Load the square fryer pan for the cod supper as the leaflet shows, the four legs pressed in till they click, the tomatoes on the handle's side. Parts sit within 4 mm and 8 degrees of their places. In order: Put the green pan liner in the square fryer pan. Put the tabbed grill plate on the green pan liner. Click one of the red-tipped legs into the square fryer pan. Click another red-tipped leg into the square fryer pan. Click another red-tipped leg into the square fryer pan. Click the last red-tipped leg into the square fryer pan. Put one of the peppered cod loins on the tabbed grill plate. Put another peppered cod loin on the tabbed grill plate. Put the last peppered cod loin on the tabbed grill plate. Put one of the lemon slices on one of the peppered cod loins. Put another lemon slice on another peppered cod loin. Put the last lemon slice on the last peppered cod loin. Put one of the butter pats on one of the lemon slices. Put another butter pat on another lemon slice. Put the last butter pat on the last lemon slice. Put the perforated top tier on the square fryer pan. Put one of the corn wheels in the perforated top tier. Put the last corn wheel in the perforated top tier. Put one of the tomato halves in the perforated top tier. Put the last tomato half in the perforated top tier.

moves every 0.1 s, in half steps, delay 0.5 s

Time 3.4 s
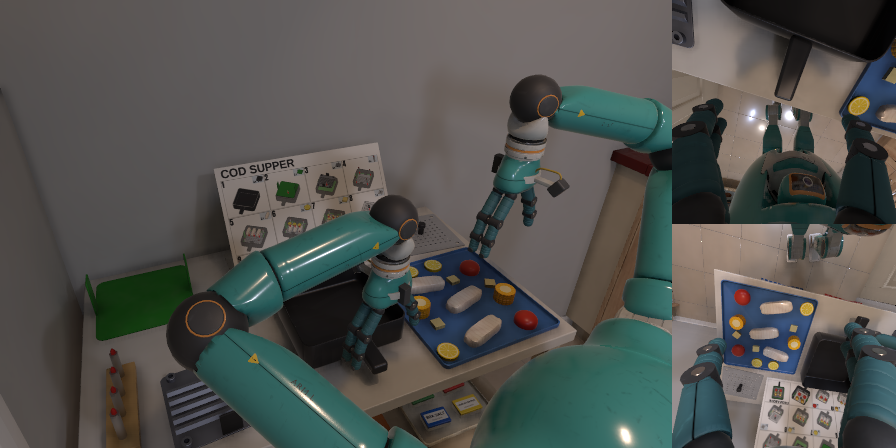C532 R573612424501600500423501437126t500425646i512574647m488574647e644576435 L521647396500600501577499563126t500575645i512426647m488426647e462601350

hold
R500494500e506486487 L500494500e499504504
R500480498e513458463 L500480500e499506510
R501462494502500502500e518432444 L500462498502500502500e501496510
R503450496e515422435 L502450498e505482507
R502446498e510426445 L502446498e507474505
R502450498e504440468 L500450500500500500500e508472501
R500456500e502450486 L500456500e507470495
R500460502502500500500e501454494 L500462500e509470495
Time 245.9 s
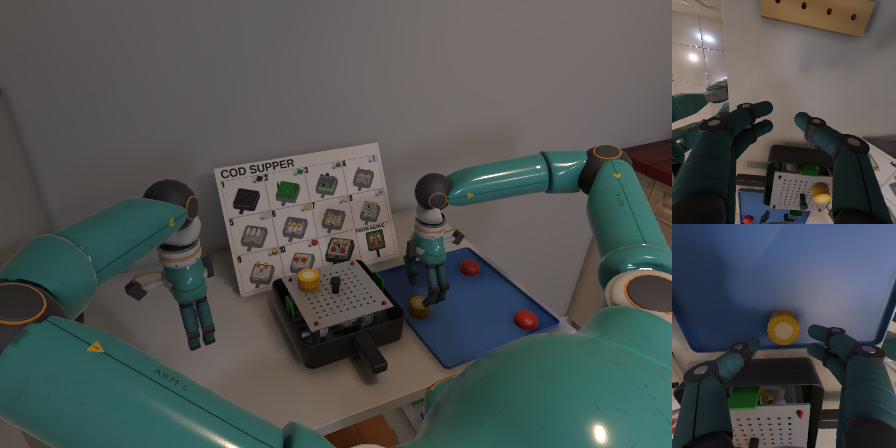C532 R546662447500600500542500409052t500465645i512534647m488534647e619590443 L443638390500600501451499587024t500520645i512480647m488480646e434570316

R500536502
R500540502
R500534502
R500522500
R500510500
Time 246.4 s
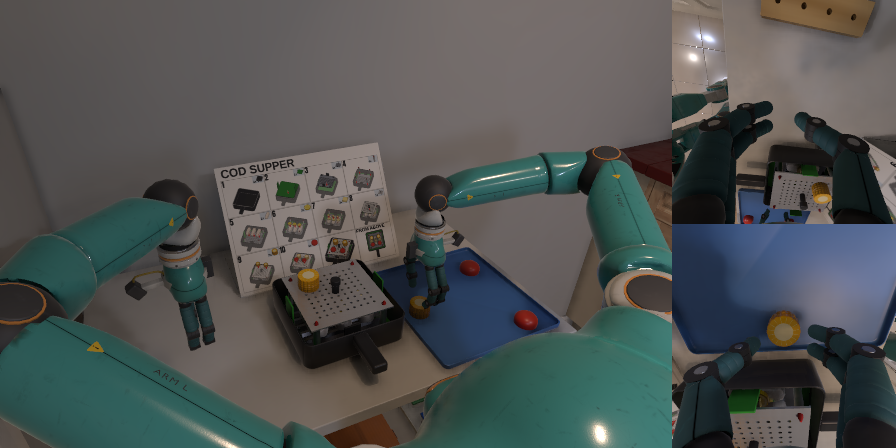C532 R546664447500600500542500409052t500465645i512534647m488534647e619591443 L443638390500600501451499587024t500520645i512480647m488480646e434570316

hold
R500500500
hold
Rt500504500i500496500m500496500
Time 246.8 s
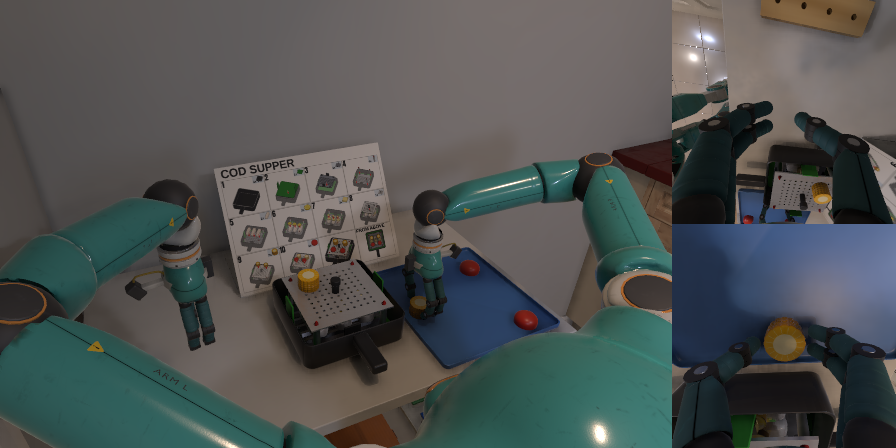C532 R546672447500600500541500409052t500465645i512534647m488534647e617595444 L443638390500600501451500587024t500520645i512480647m488480646e434570316

Rt500505500i500495500m500495500
Rt500505500i500495500m500495500
Rt500505500i500495500m500495500
Rt500505500i500495500m500495500
Rt500500501i500499500m500495500
Rt500503499i500498499m500498499
Rt500509497i500494498m500495498
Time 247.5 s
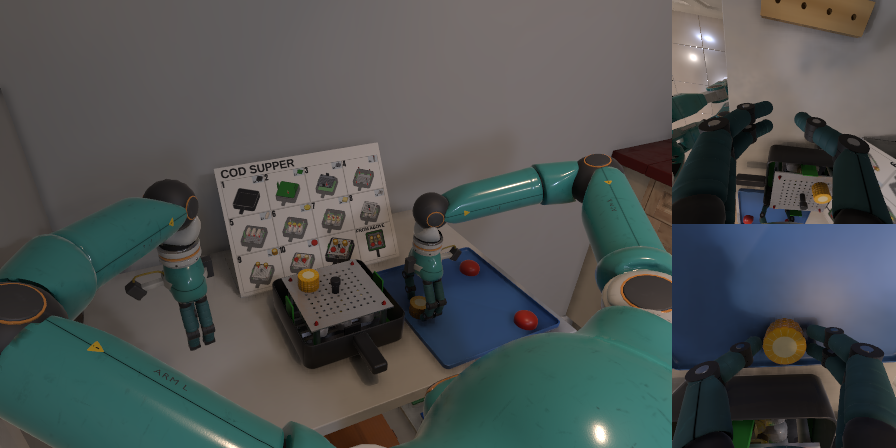C532 R546672447500600500542500409047t500468645i512532647m488532647e617595444 L443638390500600501451499587024t500520645i512480647m488480646e434570316

Rt500514496i500490498m500492498
Ri500490498m500490498
R500498500t500513497
R500482500i500490498
R500460500
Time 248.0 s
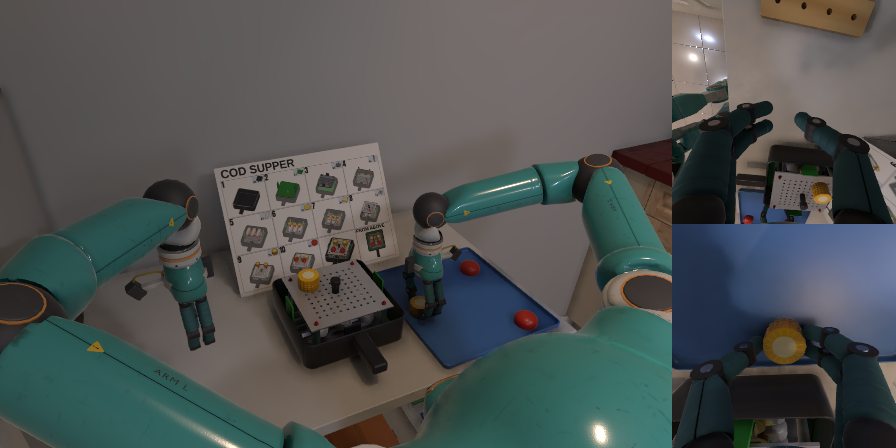C532 R546672447500600500542500409041t500470646i512528647m488527647e617595444 L443638390500600501451499587024t500520645i512480647m488480646e434570316

R496430499
R492410503e499460492
R471408508e478460495
R446422511498500500500
